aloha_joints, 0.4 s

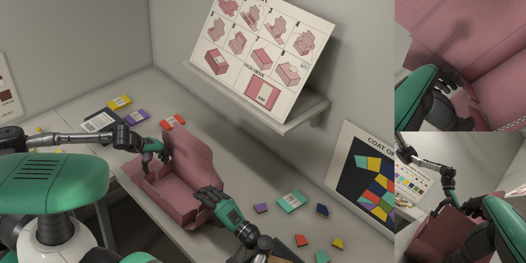R joints 20 27 -10 90 122 -71 -84, 481 -87 895, 14 85 -51, 8 51 86, 92, tips 15 -7 124, 21 100 125, 4 100 126, -12 100 122, -28 100 104. L joints 75 55 -74 111 50 -63 47, 547 159 880, 2 -1 -100, -98 22 -2, 60, tips 14 -8 124, 21 -82 125, 4 -84 125, -12 -83 122, -28 -85 109. Torso joints 223. Base. Camera -201 -534 1972, 60 42 -68, 57 -82 0
[1.309, 0.968, -1.289, 1.940, 0.873, -1.108, 0.822, 0.63, 0.014, -0.008, 0.124, 0.021, -0.082, 0.125, 0.004, -0.084, 0.125, -0.012, -0.083, 0.122, -0.028, -0.085, 0.109, 0.358, 0.465, -0.181, 1.578, 2.133, -1.234, -1.473, 0.96, 0.015, -0.007, 0.124, 0.021, 0.100, 0.125, 0.004, 0.100, 0.126, -0.012, 0.100, 0.122, -0.028, 0.100, 0.104, 0.223, 0.000, 0.000, 0.000]

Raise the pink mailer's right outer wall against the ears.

[1.296, 0.973, -1.298, 1.947, 0.847, -1.094, 0.837, 0.23, 0.016, -0.027, 0.121, 0.021, -0.075, 0.125, 0.004, -0.078, 0.124, -0.012, -0.082, 0.121, -0.028, -0.085, 0.110, 0.356, 0.466, -0.180, 1.581, 2.133, -1.234, -1.472, 0.95, 0.016, -0.007, 0.125, 0.021, 0.100, 0.125, 0.004, 0.101, 0.126, -0.012, 0.100, 0.121, -0.028, 0.100, 0.105, 0.223, 0.000, 0.000, 0.000]
